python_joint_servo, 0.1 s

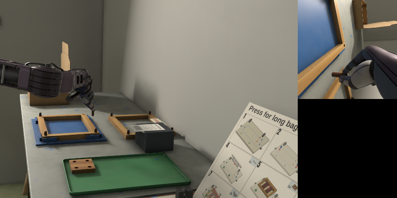R joints 77 65 -85 107 80 -35 -47, 548 -204 96, 58 -12 -81, 21 98 1, 0, tips 13 30 104, 13 48 105, 6 38 53, -8 36 47, -19 35 43. Torso joints 595. Base. Camera -304 -1423 474, 68 70 -22, 73 -68 5
arm.servo_j([1.341, 1.138, -1.481, 1.864, 1.403, -0.604, -0.819])
arm.gripper.move(0.000)
arm.move_thumb(0.013, 0.030, 0.104)
arm.move_index(0.013, 0.048, 0.105)
arm.move_middle(0.006, 0.038, 0.053)
arm.move_ring(-0.008, 0.036, 0.047)
arm.move_little(-0.019, 0.035, 0.043)
torso.move(0.595)
base.move(0.000, 0.000, 0.000)

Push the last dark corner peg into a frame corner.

arm.servo_j([1.340, 1.140, -1.481, 1.865, 1.404, -0.603, -0.821])
arm.move_thumb(0.014, 0.039, 0.101)
arm.move_index(0.015, 0.040, 0.103)
arm.move_little(-0.018, 0.035, 0.043)
base.move(0.003, 0.015, 0.087)
